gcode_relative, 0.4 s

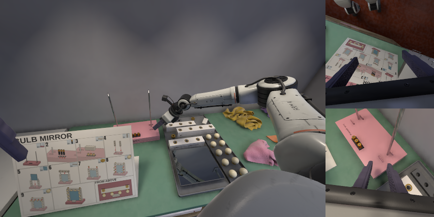R 582 -345 99, 54 26 -80, 37 -93 -6, 42. L 413 153 380, 0 0 -100, 0 100 0, 128. Base. Head -37 33. Camera 141 -54 567, 67 -50 -55, -60 -80 0

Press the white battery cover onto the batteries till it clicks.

T1 G91 G1 X-18.9 Y-61.2 Z2.7 A0.0 B3.1 C-15.4 S41.6
